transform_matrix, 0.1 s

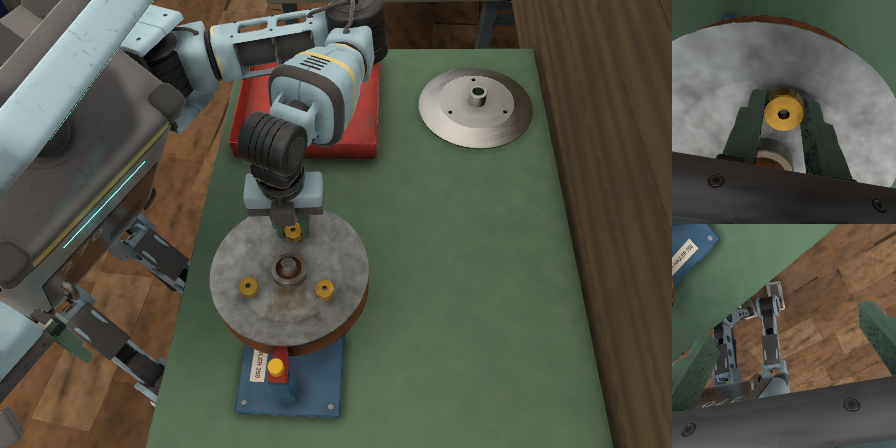R 355 -247 355, 0 0 -100, 0 -100 0, 110. L 382 146 151, 0 1 -100, 88 48 0, 29. Base. Camera 712 -211 882, -31 45 -84, 87 49 -6
right matrix: 1.000 0.000 0.001 0.355 0.000 -1.000 0.000 -0.247 0.001 0.000 -1.000 0.355; gripper: 0.110
left matrix: -0.482 0.876 -0.001 0.382 0.876 0.482 0.005 0.146 0.005 0.001 -1.000 0.151; gripper: 0.029
base: 0.000 0.000 0.000

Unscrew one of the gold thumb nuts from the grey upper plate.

right matrix: 1.000 0.000 0.001 0.354 0.000 -1.000 0.000 -0.247 0.001 0.000 -1.000 0.355
left matrix: -0.818 0.575 -0.003 0.382 0.575 0.818 0.004 0.145 0.005 0.001 -1.000 0.151; gripper: 0.000
